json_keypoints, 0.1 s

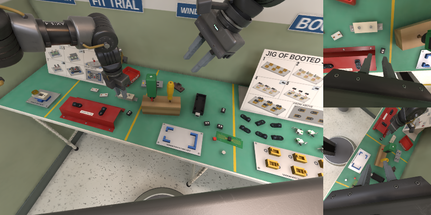R 452 -132 368, 17 44 -88, 88 33 33, 35. L 581 126 125, 0 0 -100, -63 -78 0, 30. Base. Head -6 53. Camera 124 -8 607, 60 -7 -80, -11 -99 0
{"right": {"points": [432.1, -184.3, 474.5, 428.0, -141.2, 359.2, 476.8, -123.0, 377.5]}, "left": {"points": [580.4, 125.9, 245.3, 564.9, 106.4, 125.3, 596.4, 145.4, 125.3]}, "base": [0.0, 0.0, 0.000], "head": [-0.112, 0.925]}

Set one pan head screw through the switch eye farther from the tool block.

{"right": {"points": [432.2, -184.6, 474.4, 428.1, -141.5, 359.1, 476.9, -123.3, 377.4]}, "left": {"points": [593.1, 129.4, 240.1, 577.4, 110.1, 120.1, 609.2, 148.7, 120.2]}}
